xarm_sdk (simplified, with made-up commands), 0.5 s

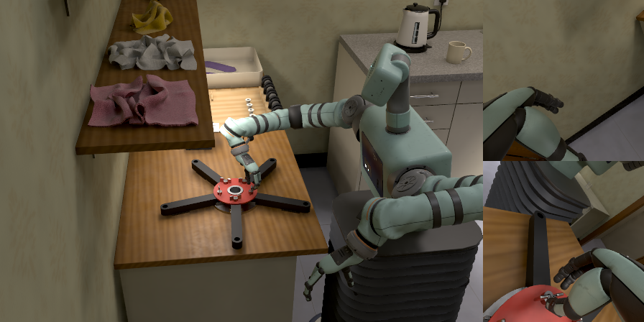R 431 -255 81, 0 -1 -100, -48 88 0, 21, tips 12 22 104, 20 56 106, 5 56 106. L 361 469 311, 0 0 -100, -98 -18 0, 81, tips 13 10 103, 18 -89 104, 3 -90 105. Base. Camera 629 1225 1123, -9 -84 -54, -99 11 0
right.set_servo_cartesian([430.8, -254.9, 81.2, -179.8, -0.2, -151.3])
right.set_gripper_position(223)
right.move_thumb(12.4, 22.4, 104.4)
right.move_index(20.1, 56.0, 105.7)
right.move_middle(5.1, 56.3, 105.5)
left.set_servo_cartesian([360.6, 469.4, 311.1, 179.8, 0.1, -79.8])
left.set_gripper_position(850)
left.move_thumb(12.7, 10.4, 103.3)
left.move_index(17.8, -89.1, 104.3)
left.move_middle(3.4, -89.5, 105.2)
base.move(0.0, 0.0, 0.0)

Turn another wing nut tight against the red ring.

right.set_servo_cartesian([430.3, -255.2, 72.8, -179.9, 0.1, -151.2])
right.move_thumb(12.2, 22.0, 104.8)
right.move_index(20.0, 55.9, 105.7)
right.move_middle(5.1, 56.5, 105.6)
left.set_servo_cartesian([360.4, 469.1, 311.4, 179.8, 0.1, -79.8])
left.move_thumb(12.7, 10.3, 103.3)
left.move_index(17.8, -89.0, 104.3)
left.move_middle(3.4, -89.5, 105.3)
base.move(0.0, 0.1, 0.0)
